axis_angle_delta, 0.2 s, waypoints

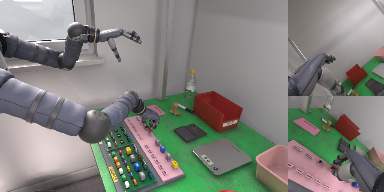R 661 -112 813, 2 0 -100, 100 -5 2, 3, tips 15 37 124, 23 55 126, 6 55 125, -10 40 59, -21 40 54. L 587 -26 1191, 64 -18 -74, -72 20 -67, 96, tips 15 12 123, 21 -106 124, 4 -106 125, -13 -107 122, -28 -104 102. Base. Camera 239 -823 1421, 42 78 -46, 89 -46 3

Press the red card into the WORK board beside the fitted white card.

right position: -1.4 1.5 1.6; rotation: -0.97 0.23 0.02 1.2; gripper: 0.0; thumb: 0.2 1.3 -0.4; index: -0.2 -0.8 -0.3; middle: 0.0 -0.6 -0.3; ring: 0.0 0.1 -0.2; little: 0.0 0.0 -0.1
left position: 0.0 0.0 0.0
